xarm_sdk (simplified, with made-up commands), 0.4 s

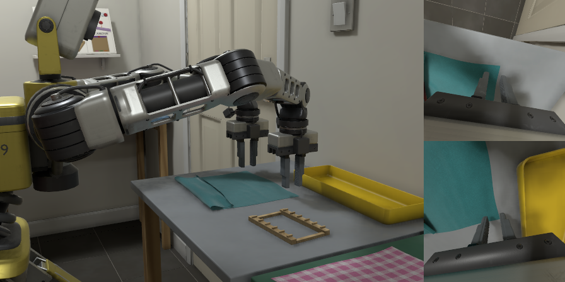R 564 -78 34, 0 0 -100, 100 2 0, 25. L 556 146 33, 0 0 -100, 100 2 0, 25. Base. Camera -8 -978 347, 37 91 -20, 93 -38 -1
right.set_servo_cartesian([563.8, -77.8, 34.0, -179.9, 0.1, 91.4])
right.set_gripper_position(193)
left.set_servo_cartesian([556.4, 145.8, 32.6, -179.9, -0.2, 91.2])
left.set_gripper_position(193)
base.move(0.0, 0.0, 0.0)

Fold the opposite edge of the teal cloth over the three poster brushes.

right.set_servo_cartesian([565.6, -77.4, 17.0, -180.0, 0.1, 91.3])
left.set_servo_cartesian([557.5, 145.9, 16.2, -179.9, -0.2, 91.3])
base.move(-0.1, 0.0, 0.0)
